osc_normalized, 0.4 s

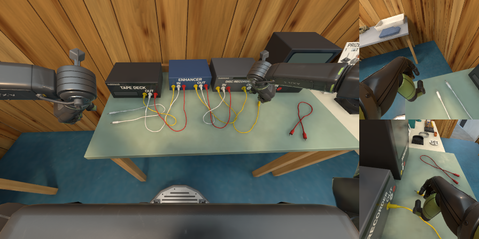R 576 -394 882, 46 -1 -89, -24 -96 -11, 7, tips 18 31 106, 18 63 107, 6 43 74, -10 41 65, -21 39 59. L 385 339 979, 39 7 -92, 19 -98 0, 7, tips 17 -31 106, 18 -63 108, 6 -44 74, -10 -40 66, -22 -39 60. Base. Head 0 54. Camera 95 0 1327, 59 0 -81, 0 -100 0

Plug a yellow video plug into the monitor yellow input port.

[-0.200, -0.100, -0.126, -0.125, 0.094, -0.211, 0.85, 0.000, 0.000, 0.000, 0.000, 0.000, 0.000, 0.000, 0.000, 0.000, 0.000, 0.000, 0.000, 0.000, 0.000, 0.000, 0.000, 0.000, 0.000, 0.000, 0.000, 0.000, 0.86, 0.000, 0.000, 0.000, 0.000, 0.000, 0.000, 0.000, 0.000, 0.000, 0.000, 0.000, 0.000, 0.000, 0.000, 0.000, 0.000, 0.000, 0.000, 0.000, 0.000]
